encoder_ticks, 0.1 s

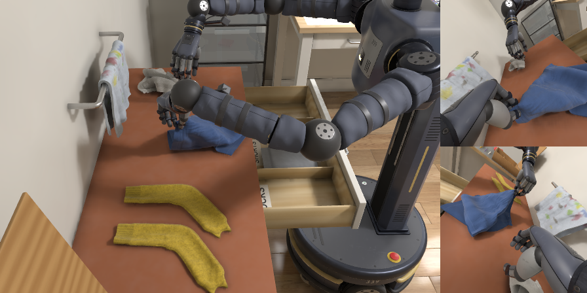R joints 82 31 -74 67 104 -65 -39, 652 -105 852, 2 7 -100, 35 93 7, 40, tips 15 19 124, 21 74 125, 4 74 125, -12 75 122, -27 77 109. L joints 76 35 -59 60 105 -72 -52, 670 180 870, 6 -17 -98, -34 92 -19, 0, tips 15 -35 124, 22 -49 125, 3 -47 126, -13 -47 122, -28 -49 110. Torso joints 534. Base. Camera 573 1121 1550, -1 -77 -63, -100 1 0
2980,2402,1207,2815,3227,1309,1606,40,15,19,124,21,74,125,4,74,125,-12,75,122,-27,77,109,2914,2445,1377,2733,3241,1224,1462,0,15,-35,124,22,-49,125,3,-47,126,-13,-47,122,-28,-49,110,534,0,0,2048

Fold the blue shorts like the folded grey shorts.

2980,2402,1207,2815,3227,1309,1606,40,15,19,124,21,74,125,4,74,125,-12,75,122,-27,77,109,2887,2480,1400,2743,3255,1235,1446,0,21,-75,102,17,-25,112,6,-36,119,-13,-47,122,-28,-49,110,534,0,0,2048
